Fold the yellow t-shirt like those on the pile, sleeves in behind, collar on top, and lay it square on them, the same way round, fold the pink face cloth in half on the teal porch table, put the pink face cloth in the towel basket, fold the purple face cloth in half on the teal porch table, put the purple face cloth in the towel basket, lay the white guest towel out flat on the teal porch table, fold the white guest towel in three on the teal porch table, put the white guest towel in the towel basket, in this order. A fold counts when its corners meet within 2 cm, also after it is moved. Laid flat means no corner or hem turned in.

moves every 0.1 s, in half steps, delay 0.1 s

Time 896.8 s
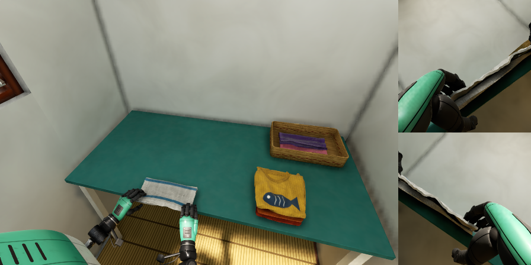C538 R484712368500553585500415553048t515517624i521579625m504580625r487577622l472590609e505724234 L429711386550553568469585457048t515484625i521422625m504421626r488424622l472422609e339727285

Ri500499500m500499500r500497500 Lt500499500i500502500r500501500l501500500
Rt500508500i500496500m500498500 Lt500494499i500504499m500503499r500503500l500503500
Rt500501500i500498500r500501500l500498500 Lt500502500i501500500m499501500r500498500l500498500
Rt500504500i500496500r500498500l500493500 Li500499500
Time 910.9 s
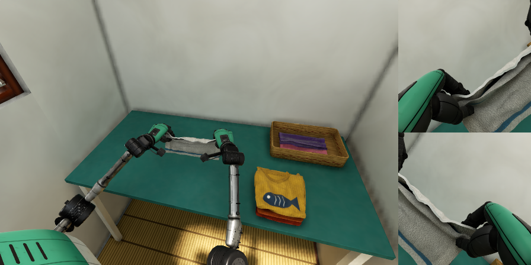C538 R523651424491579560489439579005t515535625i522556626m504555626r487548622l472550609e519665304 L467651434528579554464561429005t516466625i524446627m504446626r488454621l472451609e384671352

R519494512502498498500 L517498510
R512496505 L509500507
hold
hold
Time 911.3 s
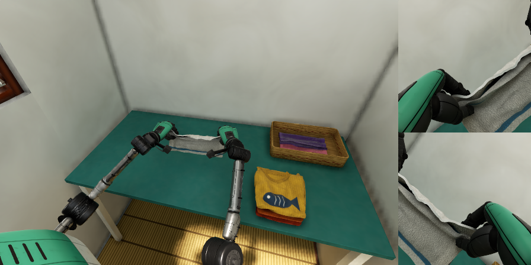C538 R526651427490579561487439578005t516535625i522556627m504555626r487548622l472550609e516662305 L471650436527579555464561429005t516466625i524446627m504446626r488454621l472451609e387669351

hold
hold
hold
hold
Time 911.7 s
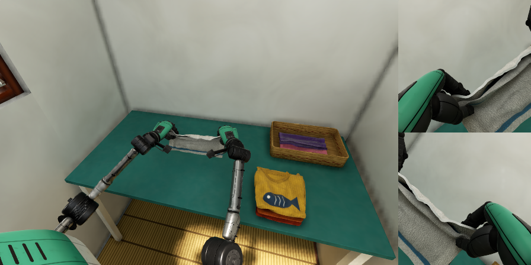C538 R526650427490579561488438578005t516535625i522556627m504555626r487548622l472550609e516662305 L471650436528579555464561429005t516466625i524446627m504446626r488454621l472451609e387669351

L498502500
hold
hold
hold
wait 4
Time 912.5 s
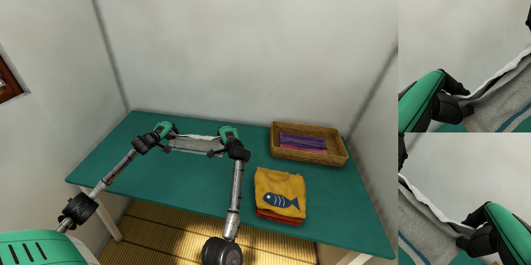C538 R526650427490579561488438578005t516535625i522556627m504555626r487548622l472550609e517662305 L471650436528579555464561429005t516466625i524446627m504446626r488454621l472451609e387669351

hold
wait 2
B501499500
B503497499
R502500500 B506495499
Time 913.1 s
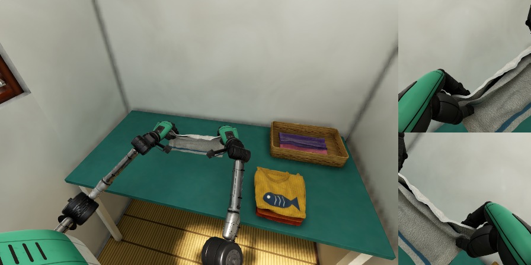C538 R527650427491579561488438578005t516535625i522556627m504555626r487548622l472550609e517662306 L472650436528579555464561430005t516466625i524446627m504446626r488454621l472451609e387669351

B508493498
B510491498
B513489498
B515487497
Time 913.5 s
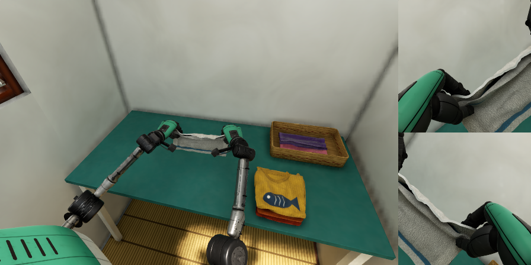C538 R533650429491579561488438578005t516535625i522556627m504555626r487548622l472550609e522662308 L477650439528579555464561430005t516466625i524446627m504446626r488454621l472451609e393669355

B517486497
B519484496
B521482496
B522480496
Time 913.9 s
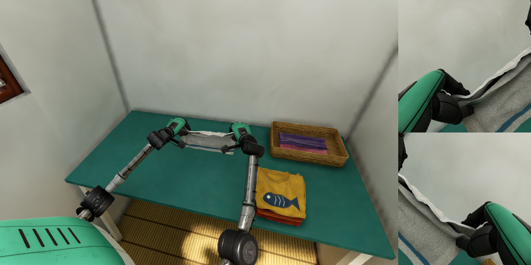C538 R545651434492579561489438578005t516535625i522556627m504555626r487548622l472550609e532662312 L490651444529579554463561430005t516466625i524446627m504446626r488454621l472451609e403669360

B524479495
B526477494
B528476494
B529475495
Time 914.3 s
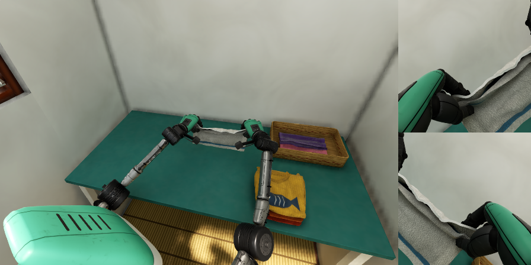C538 R560650439492579561490438578005t516535625i522556627m504555626r487548622l472550609e546662318 L504650450529579554462561431005t516466625i524446627m504446626r488454621l472451609e418669368

B530474495
B531473494
B532472493
B533471493
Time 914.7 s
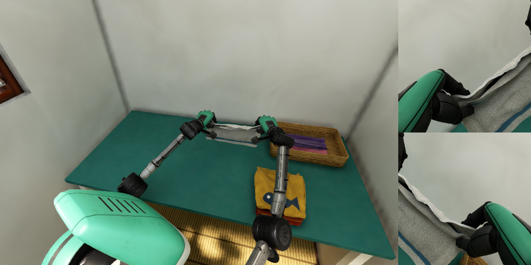C538 R581650446494579561492438578006t515535625i522556627m504555626r487548622l472550609e562662325 L526650458531579553461561431005t516466625i524446627m504446626r488454621l472451609e435669377

B534470494
B534470494
B534470493
B534470493
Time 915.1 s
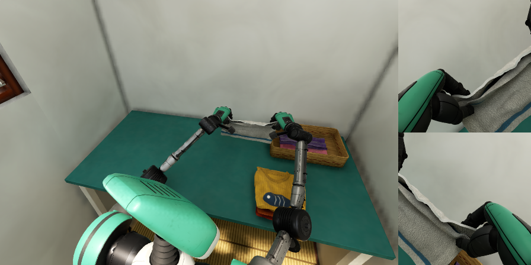C538 R599651452495579561493439579006t515535625i522556627m504555626r487548622l472550609e581662331 L545651465531579553460561432005t516466625i524446627m504446626r488454621l472451609e455669386

B535470493
B535470493
B534470493
B533471494
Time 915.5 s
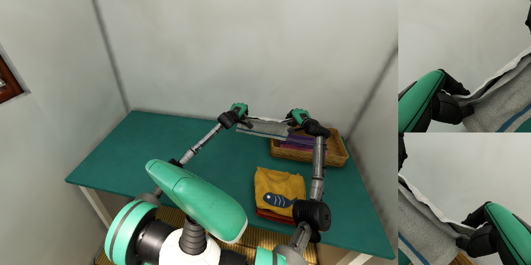C538 R621651458496579561495439579006t515535625i522556627m504555626r487548622l472550609e600662338 L566651472532579552458561433005t516466626i524446627m504446626r488454621l472451609e475669396

B533471494
B532472493
B531473493
B530474494
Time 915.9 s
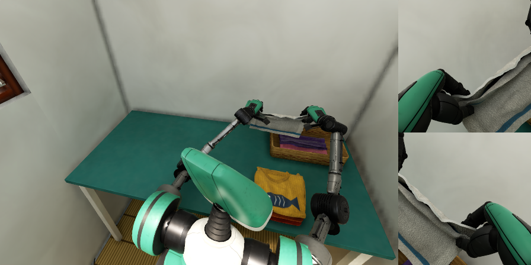C538 R641651464497579561496439579006t515535625i522556627m504555626r487548622l472550609e617662344 L587651479533579551457561434005t516466626i524446627m504446626r488454621l472451609e494669404

B529475495
B528476495
B526477495
B524478495
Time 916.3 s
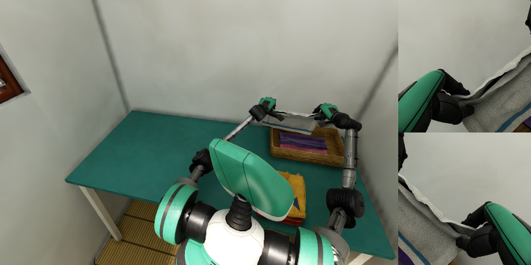C538 R658651468498579561498439579006t515535625i522556627m504555626r487548622l472550609e633662349 L604651484534579551456561434005t516466626i524446627m504446626r488454621l472451609e510669411

B522480495
B521482496
B519484497
B517486497
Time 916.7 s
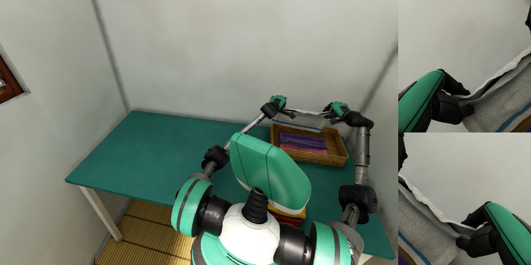C538 R671651471499579562499438579006t515535625i522556626m504555626r487548622l472550609e645662352 L618651488535579550455561435005t516466626i524446627m504446626r488454621l472451609e522669415

B515487497
B513489497
B510491498
B508493498
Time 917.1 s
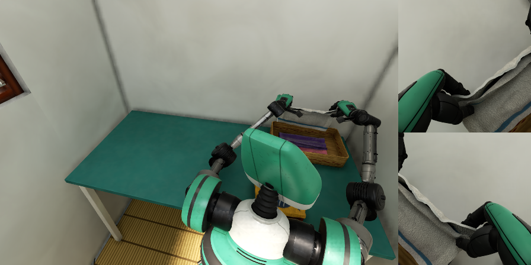C538 R680651473499579561499439579006t515535625i522556627m504555626r487548622l472550609e652662354 L626651490535579550454561435005t516466626i524446627m504446626r488454621l472451609e530669418

B506495499
B503497499
hold
hold
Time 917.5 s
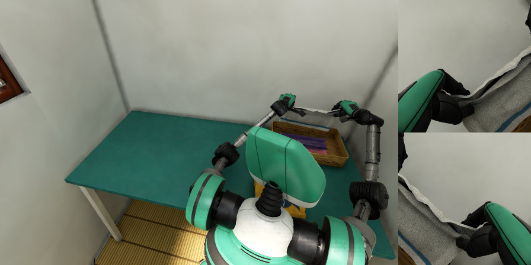C538 R682651473500579561499439579006t515535625i522556626m504555626r487548622l472550609e654662355 L629651491535579550454561435005t516466626i524446627m504446626r488454621l472451609e533669419

hold
hold
hold
hold
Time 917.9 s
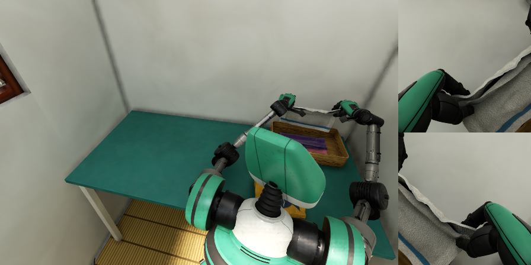C538 R682651473500579561499439579005t515535625i522556626m504555626r487548622l472550609e654662355 L628651490535579550454561435005t516466626i524446627m504446626r488454621l472451609e533669419

hold
L498498498
hold
L500500500
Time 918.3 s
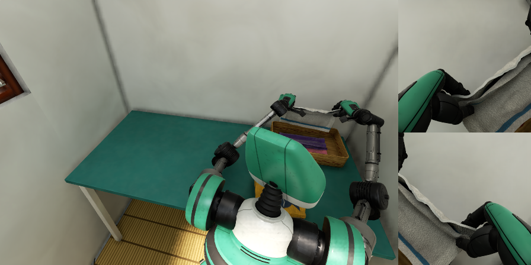C538 R682651473500579562499438579005t515535625i522556626m504555626r487548622l472550609e654662355 L628650490535579550454561435005t516466626i524446627m504446626r488454621l472451609e533669419

hold
hold
hold
hold
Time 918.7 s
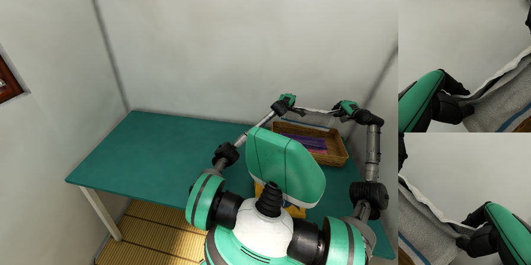C538 R682651473500579562499438579005t515535625i522556626m504555626r487548622l472550609e654662354 L629651490535579550454561436005t516466626i524446627m504446626r488454621l472451609e533669419

hold
hold
hold
hold
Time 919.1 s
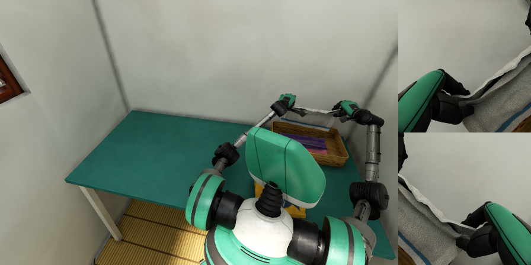C538 R682651473500579561499439579005t515535625i522556626m504555626r487548622l472550609e654662354 L629651490535579550454561436005t516466626i524446627m504446626r488454621l472451609e533669419

hold
hold
hold
hold
R500502500 L500502500
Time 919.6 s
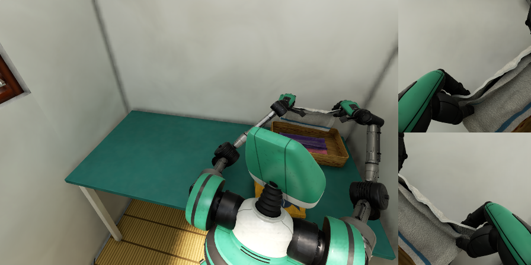C538 R682651473500579561499439579005t515535625i522556626m504555626r487548622l472550609e654662354 L629651490535579550454561436005t516466626i524446627m504446626r488454621l472451609e533669419

R502506502 L500506502
R504512504 L502514504
R504514504 L503518506
R503518506 L505524507
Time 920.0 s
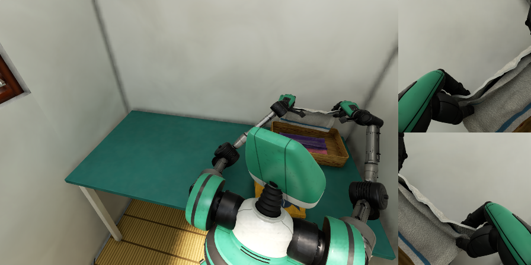C538 R682653474500579561499439579005t515535625i522556626m504555626r487548622l472550609e654662355 L629653491535579550454561436005t516466626i524446627m504446626r488454621l472451609e533670419

R505520507 L505528507500502500500
R505522509 L505530509
R505524509500502500500 L505528509
R505524507 L505528507
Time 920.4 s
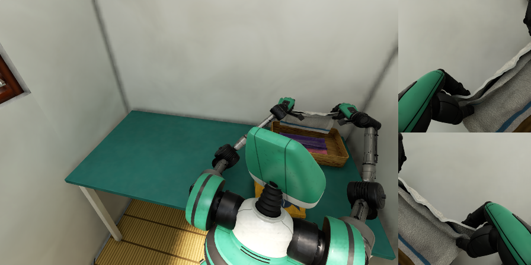C538 R684658476500579561500439579005t515535625i522556626m504555626r487548622l472550609e652663356 L631660493536579550454561436005t516466626i524446627m504446626r488454621l472451609e533673418

R505522507 L503528506
R505522509 L503528508
R503522508 L503528508
R503522506 L503528506
